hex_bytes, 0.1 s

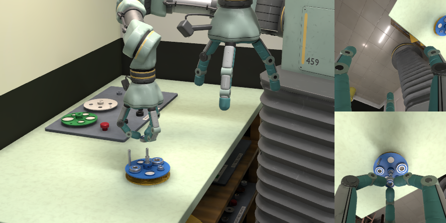R -62 531 1261, 0 100 1, 100 0 3, 16, tips 0 -16 132, 14 8 132, -14 8 133. L 115 308 962, 0 100 0, -70 0 72, 142, tips 0 82 147, 71 -41 147, -71 -41 147. Base. Camera 1430, 0 34 94, 100 1 0

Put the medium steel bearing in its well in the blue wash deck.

7CA80A8A480F7EE7ECFD4800800800800800800800800800800800800800800800000800800800800800800800800800800800800
